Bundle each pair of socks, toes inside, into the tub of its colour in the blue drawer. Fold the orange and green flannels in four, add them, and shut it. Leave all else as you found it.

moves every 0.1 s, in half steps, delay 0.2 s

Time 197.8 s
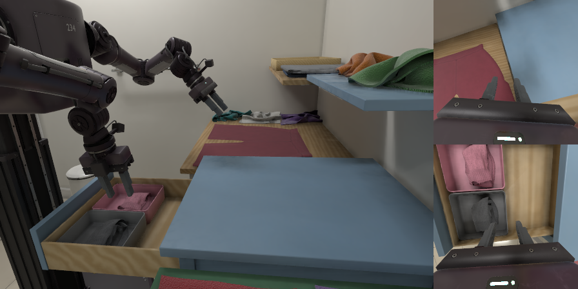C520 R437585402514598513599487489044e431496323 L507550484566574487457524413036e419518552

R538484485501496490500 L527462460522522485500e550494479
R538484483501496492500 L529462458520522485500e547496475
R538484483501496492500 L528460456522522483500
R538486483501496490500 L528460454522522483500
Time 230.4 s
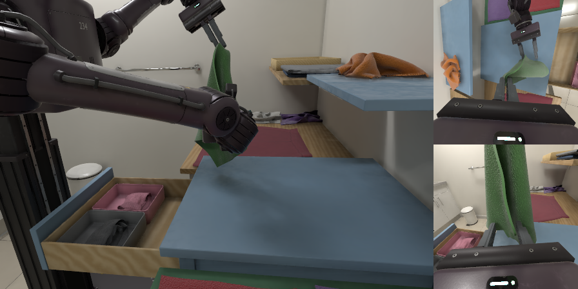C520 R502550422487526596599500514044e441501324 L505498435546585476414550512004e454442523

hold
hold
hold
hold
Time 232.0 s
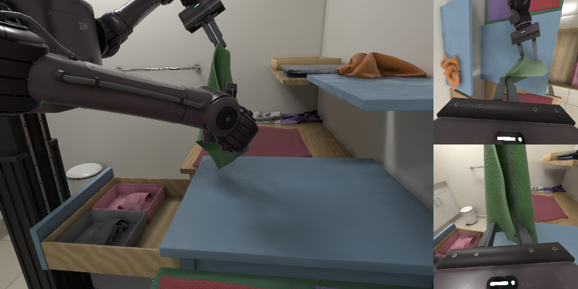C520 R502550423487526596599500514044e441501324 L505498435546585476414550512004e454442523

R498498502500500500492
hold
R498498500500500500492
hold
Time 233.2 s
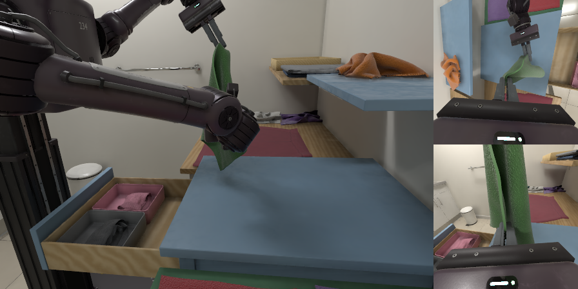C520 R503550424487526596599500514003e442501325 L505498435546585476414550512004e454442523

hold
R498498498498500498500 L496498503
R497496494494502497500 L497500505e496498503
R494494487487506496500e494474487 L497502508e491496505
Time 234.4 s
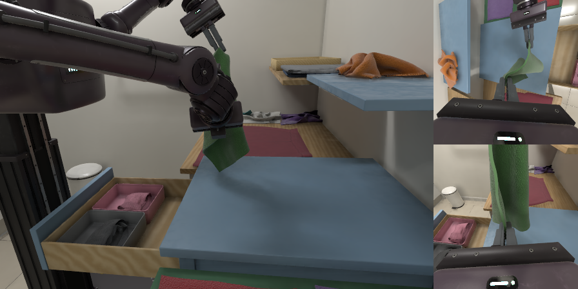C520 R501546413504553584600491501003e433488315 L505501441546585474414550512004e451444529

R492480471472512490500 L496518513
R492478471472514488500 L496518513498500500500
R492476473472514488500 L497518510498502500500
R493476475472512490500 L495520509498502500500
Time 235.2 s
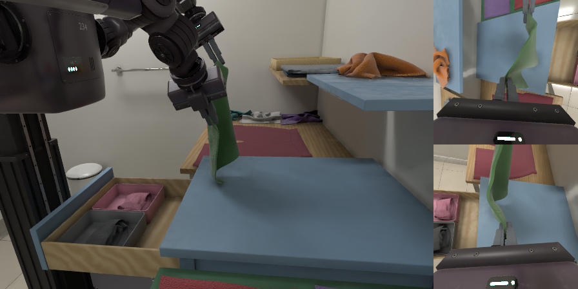C520 R498538400528581552596473490003e425475311 L504509445545584471414550512004e450451536

R493472481472514490500 L494524503498500500500
R494470483472512490500 L494524501
R494470485470512490500 L496524499498502500500
R494470485472514490500 L495524497
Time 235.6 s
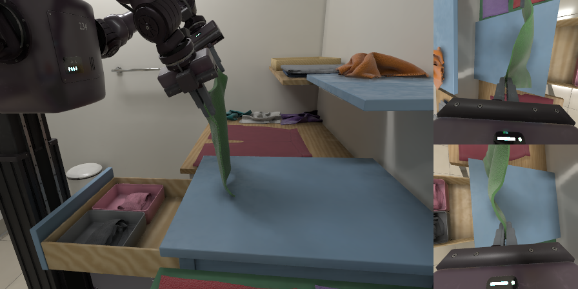C520 R497532395539587530592464487003e427466314 L504515446545584470414550512004e450453537

R494470487472512490500e522452539 L495524497496500501500
R494474489476510489500e516448540 L493520495
R495480493483508492500e508458531 L494512497
R495488497492504497500e505474522 L495506497
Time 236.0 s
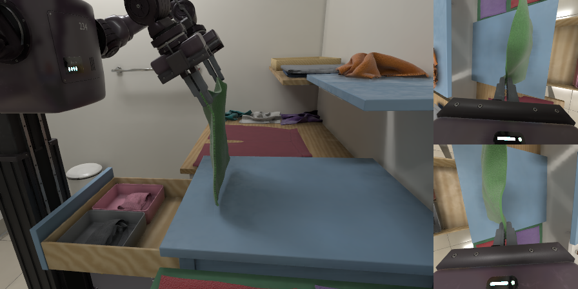C520 R496525392547588508588454488003e431457321 L503520445544584468414550512004e451456538

R497496496496502499500 L498502498
hold
hold
hold
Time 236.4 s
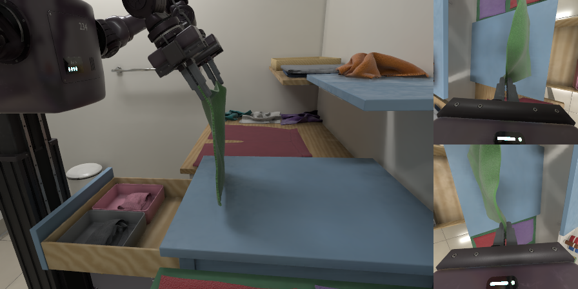C520 R496522391550587498586450488003e432450326 L503522445544584468414550512004e452457538

hold
hold
L498498498
R498498500
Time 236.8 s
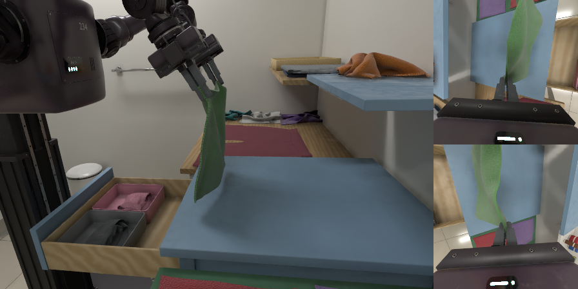C520 R496523391550586498586450488003e432450326 L503522445544584468414550512004e452457538

L498498498
hold
hold
hold
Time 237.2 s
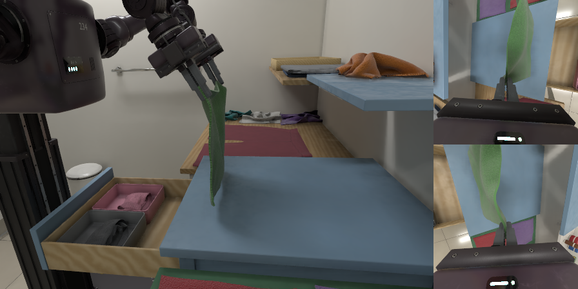C520 R496523391550587498586450488003e432450326 L503522445544584468414550512004e452457538

hold
hold
hold
hold
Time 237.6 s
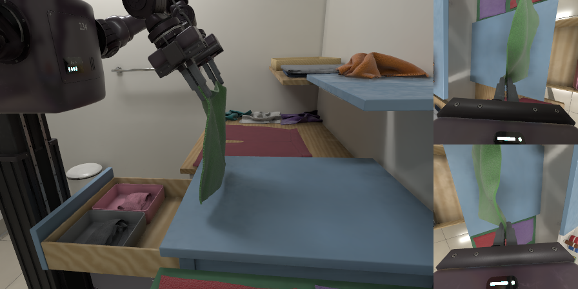C520 R496523391550587498586450488003e432450326 L503522445544584468414550512004e452457538

hold
hold
hold
hold
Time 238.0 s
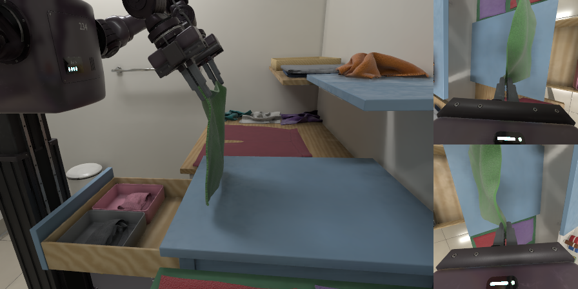C520 R496523391550587498586450488003e432450326 L503522445544584468414550512004e452457538

hold
hold
hold
hold
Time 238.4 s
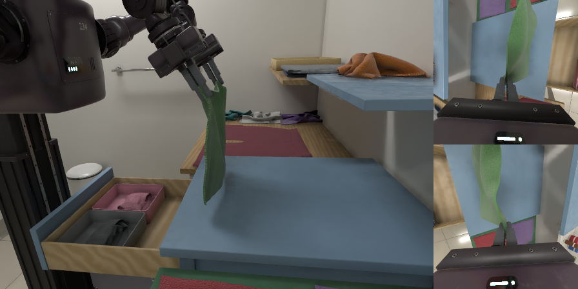C520 R496523391550587498586450488003e432450326 L503522445544584468414550512004e452457538

hold
hold
hold
hold
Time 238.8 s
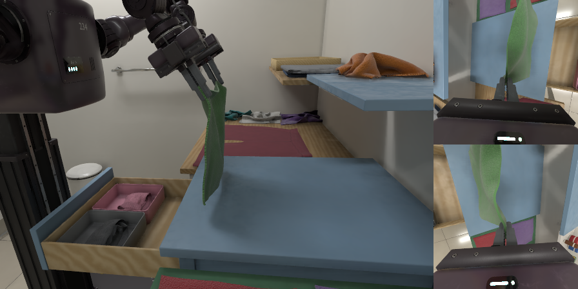C520 R496523391550587498586450488003e432450326 L503522445544584468414550512004e452457538

hold
hold
hold
hold
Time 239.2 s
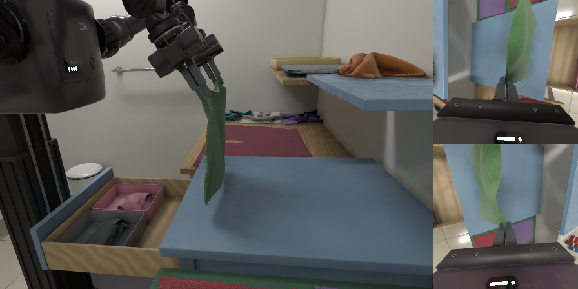C520 R496523391550587498586450488003e432450326 L503522445544584468414550512004e452457538

hold
hold
hold
hold
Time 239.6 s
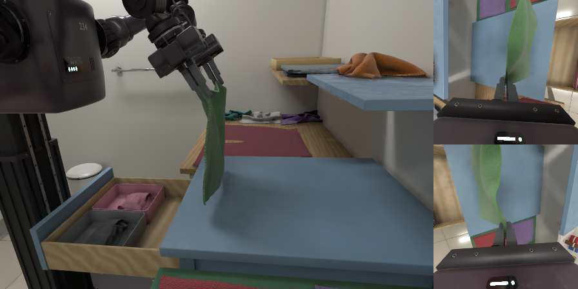C520 R496523391550587498586450488003e432450326 L503522445544584468414550512004e452457538

R498502500 L498502500498502500500
R498508498502500500500e496494503 L498508502494502503500
R499518496500500502500e498492502 L499516504491504505500
R501522494501500504500e502500502 L503522504489506506500
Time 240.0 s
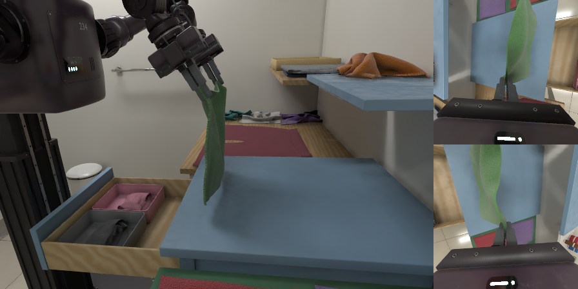C520 R496523391550587498586450488003e432451326 L503523445544583467414550512004e452457538

R505526493501500506500e506508501 L506526503487506508500
R509526493501500506500e510512501 L512528500487506508500
R519526491501500506500e514514502 L522526499489506508500
R529526492503500506500 L528526498491504509500
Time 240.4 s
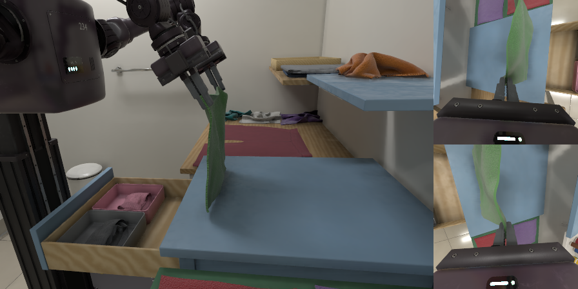C520 R497528390547588499587453488003e432450326 L504527445539582459412547512004e450463543

R533526491501500506500 L532526498493504509500
R535528491501500506500 L536526495493504509500
R535530493501500506500 L536530495495502509500
R533534493501500506500 L534534495499500506500
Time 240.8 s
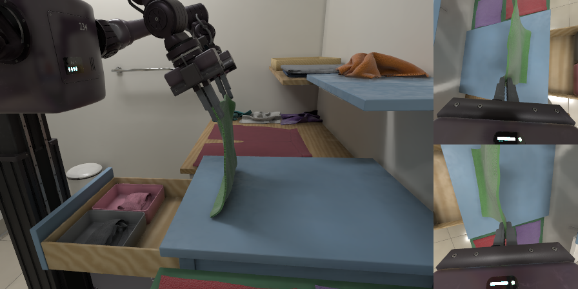C520 R503534388542591499590458488003e436453327 L510534445531582451410542513004e451467543

R533534493501500506500 L534534495499500506500
R533536493501500506500 L533536493499500506500
R536536495 L533536493
R535536493503500504500 L536536495501500504500
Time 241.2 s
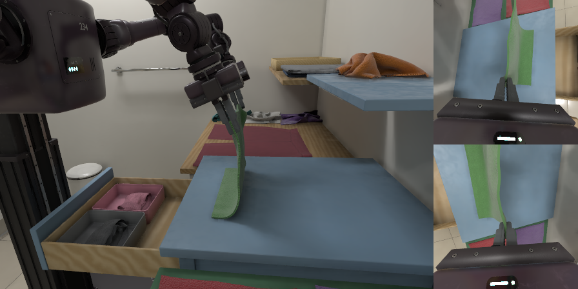C520 R511542386538593500592463488003e441457330 L519541444526582449408537513004e456470539

R533536493 L536534495
R536534495 L535534493e526508470
R536534495 L536534495500498500500e526510468
R533534493 L536534495e526514466
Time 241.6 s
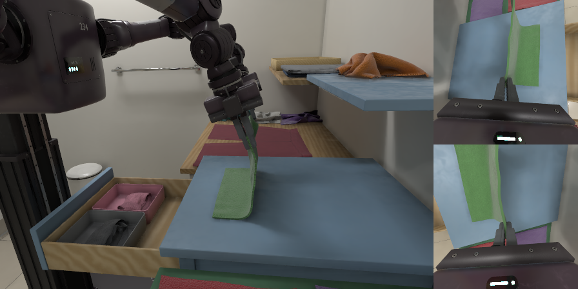C520 R520550385535594501593466487003e446462334 L527550443523583449407534513004e462473533

R533534493 L533534493
R531530494 L529530494
R524522497 L522522497
R514512498 L514514498
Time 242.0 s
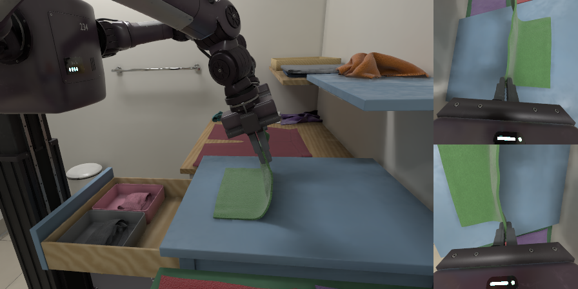C520 R528558384535594501593466487003e450467338 L536558442523583449407534513004e467475527

R502504500
L498498500
hold
L498498500
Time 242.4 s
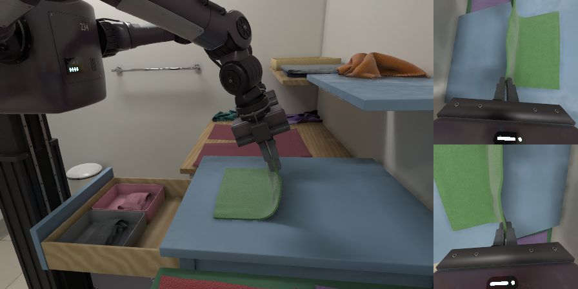C520 R532562384535594501593465487003e453469340 L540562441524583449407534513004e469477524

hold
hold
R498500500
hold
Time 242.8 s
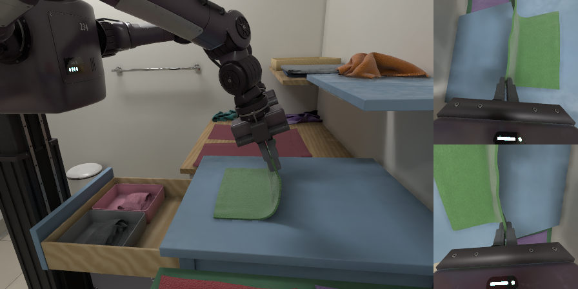C520 R532562384535594501593465487003e452469340 L540562441524583449407535513004e469477524

L498500498
hold
L498498500
hold
hold
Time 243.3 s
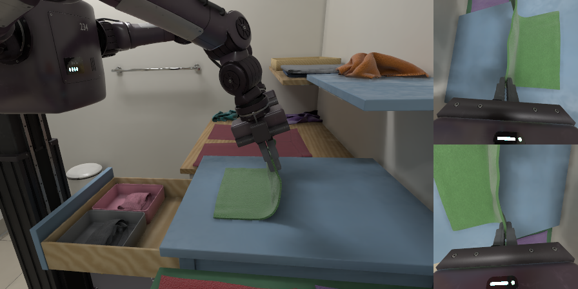C520 R532562384535594501593465487003e453470340 L540562441524583449407535513004e469477524

L496498499500500502500
hold
hold
L498498500
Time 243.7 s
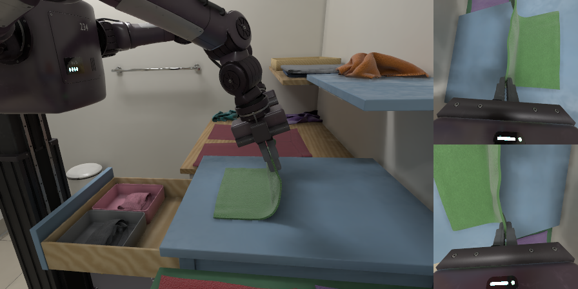C520 R532562384535594501593465487003e453470340 L540562441523583449407534513004e469477524

hold
R492500499 L492502501500500498500
R488504500499500496500 L486504500499500496500
R480510499497500492500 L478510501499500492500
R469516498496500488500 L470516502498500488500
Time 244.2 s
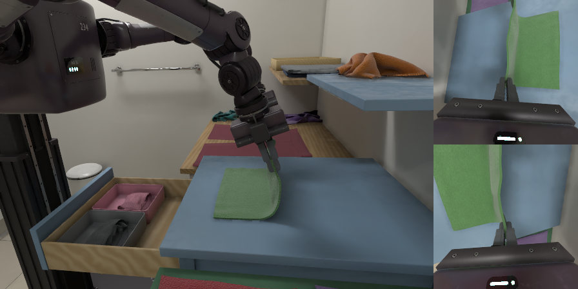C520 R531562384536593501593465487003e452470340 L539562441524583449407535513004e469477524

R466520499498500486500 L464520503498500486500
R466520501500500486500 L462520503498500486500
R466520501500500488500 L464520503496500488500
R466522501498500488500 L464522503496500488500
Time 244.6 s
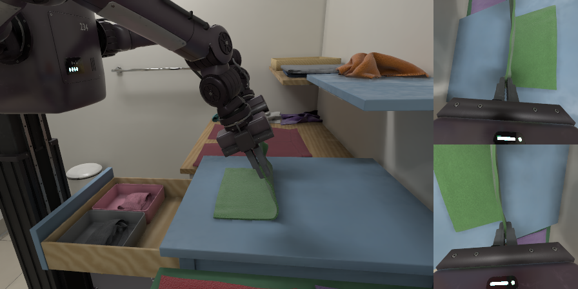C520 R525566383544590499589456488003e450471335 L533566442531580448411544513004e466480530

R466524501498500488500e495510491 L464524503498498488500e490512517
R466524501498500488500 L464522503498498488500
R468522500498500488500 L464522503498500488500
R468522500499500490500 L464524503499500490500
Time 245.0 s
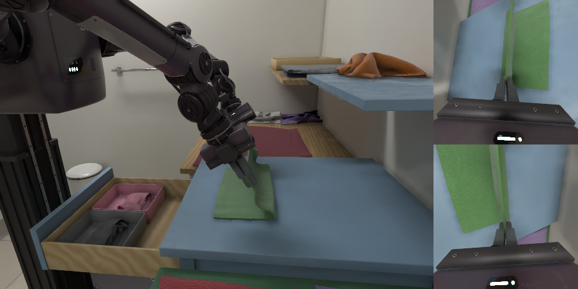C520 R518572384552586498585449488003e447473331 L525571442539576447415551512004e462483535

R468524502499500492500 L464522503499500490500
R470524502499500492500 L464522505501500492500
R470522502499500492500e492534485 L466522505501498492500
R470522502499500492500e492536485 L468522502499498492500
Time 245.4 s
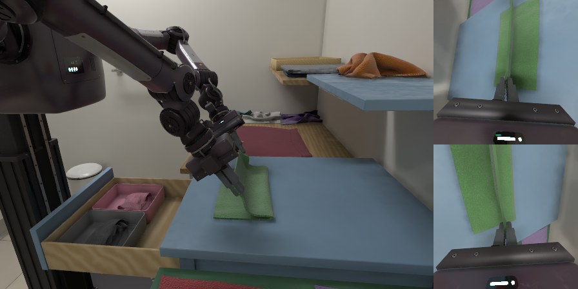C520 R512577384557582497581443489003e446476328 L518577443544572447419557511004e459486539

R474522502499500492500 L472522502499500494500e489530508
R478522501499500494500e493526495 L476522503501500494500
R482520502499500496500e495530491 L482520504
R486518502499500496500e493528495 L486518502501498496500
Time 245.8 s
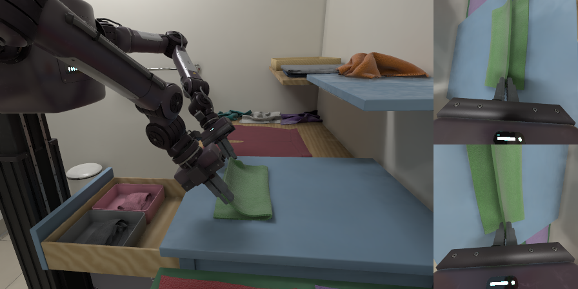C520 R506582385562579497578438490003e445482326 L511582444548571447421561511004e457491541

R490512499 L490514499
R494508499 L492508499
L496504501500500498500
R498500500
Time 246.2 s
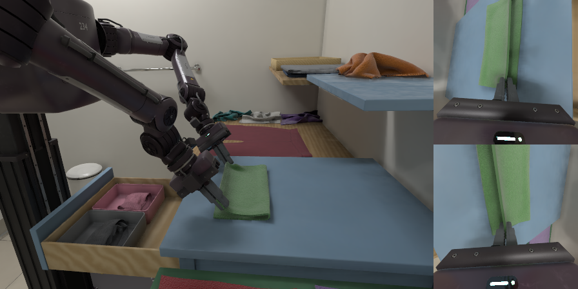C520 R503586385563578496577437490003e443487324 L509586444550570448423563511004e456494541

L498498500
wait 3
R498498500500500500521 L498498500500500500520
hold
hold
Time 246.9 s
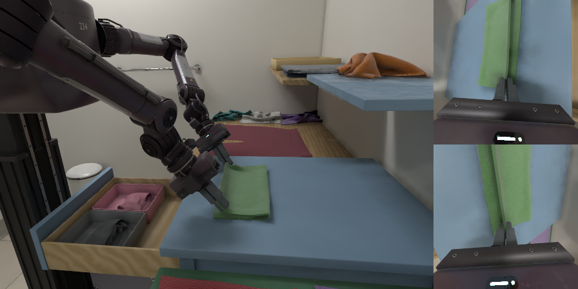C520 R503586385563578496577437490003e443488324 L509586444550570448423563511004e456494541

hold
hold
hold
hold
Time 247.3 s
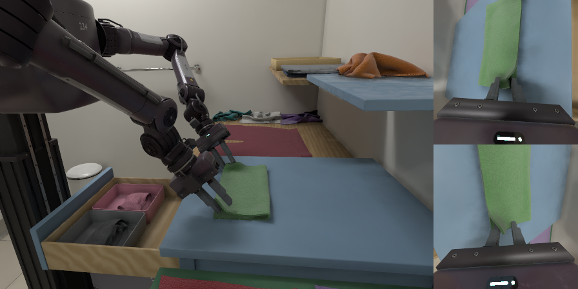C520 R503586385563578496577437490024e443488324 L509586444550570448423563511024e456494541

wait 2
R496498499 L497498505
R492494499 L493494511
R488488498 L490490517
R485484496 L487488520
R481482495 L484484518
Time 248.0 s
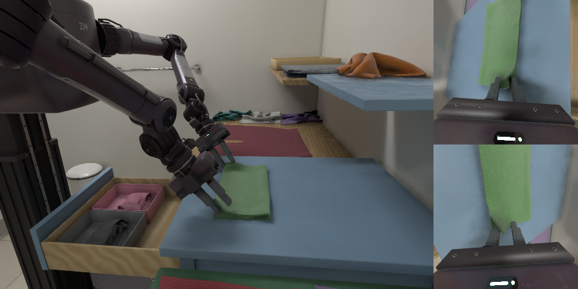C520 R503586385563578496577437490024e443488324 L508586445550570448423563511024e455494542

R477480493502500500500 L484480512502502500500e478500517
R472476490504498499500 L481478507508508499500e482502513
R470474484504496501500 L476476501514514498500
R467470478506496501500e448492457 L471472498516516498500
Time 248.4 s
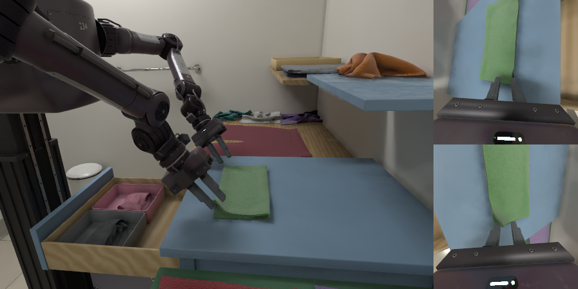C520 R499582384563578497577437489024e440486321 L506582449549570448423563511024e450493547

R464468473508496503500e426500450 L475472497518518498500
R465468468510494503500e414500447 L485474496520522499500
R469470468513492504500e403508453 L493476493522524499500
R471470468513490504500e398510460 L499480490522524499500
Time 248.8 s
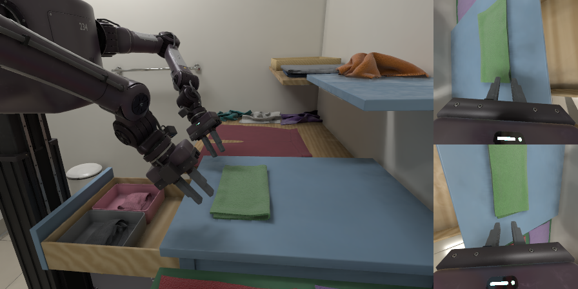C520 R492576380562579502578439489024e428484312 L500577450545575451426562528024e448490548

R471470466515490504500 L500480486522524499500
R473472463515490504500 L501482480522524497500
R474472459515490504500 L505482475522524497500
R476472455515490506500 L508482469524524499500
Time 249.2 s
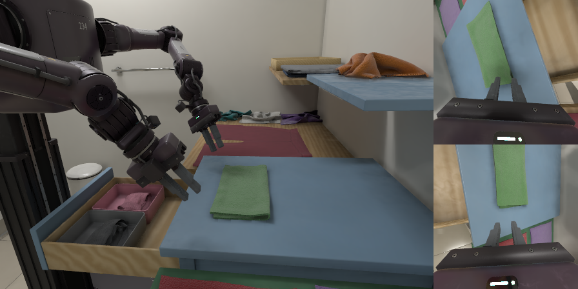C520 R486569372559580514581443488024e405485303 L500572447537582457434556551024e454485544

R477474453515492506500 L510484466524522499500
R479476452515492504500 L511486462522522497500
R482478460513492504500 L512490466518520498500
R488484471508494503500 L509494477512514498500
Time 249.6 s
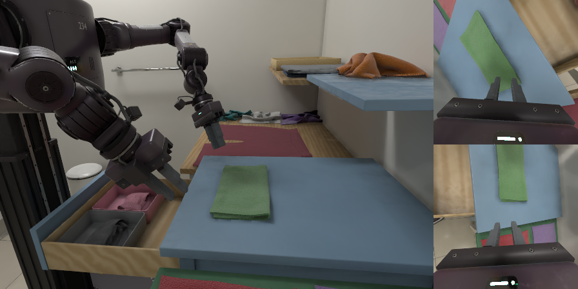C520 R480563362554580528584447488024e384487301 L502569441531589466446546571024e464479532

R492490485504496501500 L505496489506506499500
R495494497 L502496498502502500500
hold
hold
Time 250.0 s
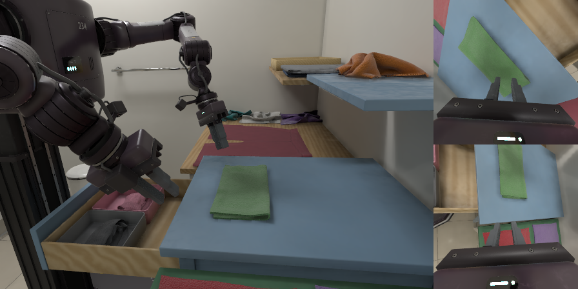C520 R478560355551578536586450488024e375488302 L504568435529591472455539580024e470476523

L498500502
hold
hold
R501500504 L499500504
L499500506
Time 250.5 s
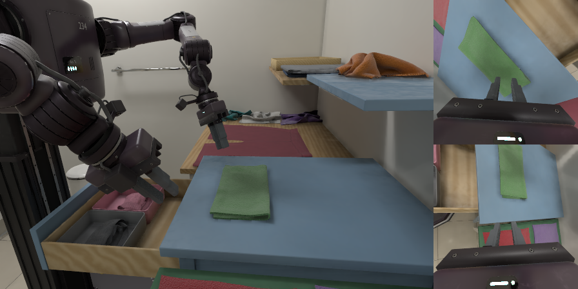C520 R478560355551578536586450488024e374488302 L504567435529591472455539580024e470476523

hold
hold
hold
B500497500
B500486500
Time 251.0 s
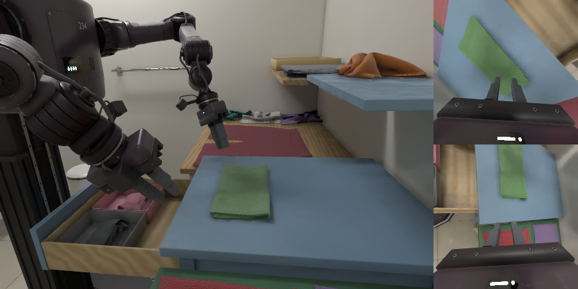C520 R478560355551578536586450488024e375488302 L504568435529591472455539580024e470476523

B500473500
B500463500
B500461500
B500466500
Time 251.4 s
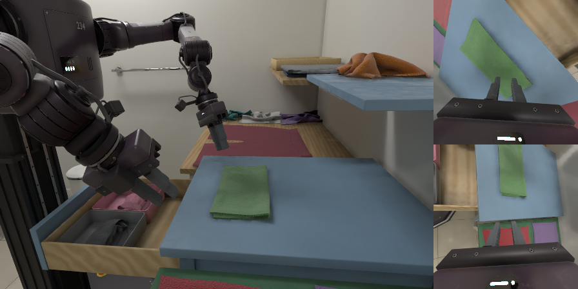C520 R477560351551579535586450489024e374488296 L504568431529591471455540580024e469476517

B500479500
hold
hold
hold
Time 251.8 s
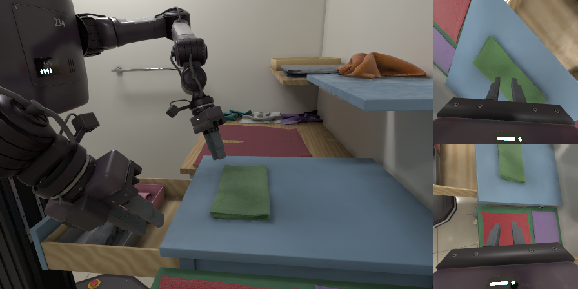C520 R475561333551578536586450488024e372488282 L501567413529592472455538581024e467476503

hold
hold
hold
hold
